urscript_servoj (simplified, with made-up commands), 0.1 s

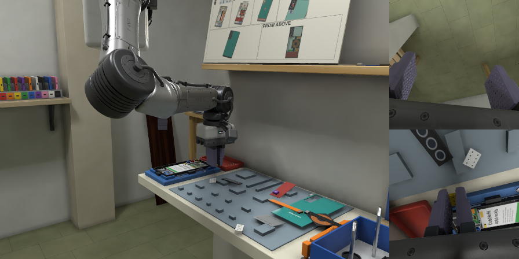R joints -3 53 -37 125 37 -85 -64, 277 -293 47, 0 -1 -100, -92 -40 0, 9. L joints -19 52 -45 139 17 -87 62, 140 235 49, 0 0 -100, 0 100 0, 94. Torso joints 459. Base. Camera 122 -1128 314, 11 97 -21, 99 -11 1
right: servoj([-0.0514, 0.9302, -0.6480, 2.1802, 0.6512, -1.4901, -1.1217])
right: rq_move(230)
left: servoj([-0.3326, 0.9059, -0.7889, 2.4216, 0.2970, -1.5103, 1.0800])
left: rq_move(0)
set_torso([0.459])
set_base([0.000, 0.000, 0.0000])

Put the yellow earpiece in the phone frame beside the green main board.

right: servoj([-0.0321, 0.8336, -0.7146, 2.2149, 0.5702, -1.5703, -1.1296])
right: rq_move(237)
left: servoj([-0.3318, 0.9036, -0.7898, 2.4182, 0.2964, -1.5079, 1.0788])
set_torso([0.460])
set_base([0.000, 0.000, -0.0002])
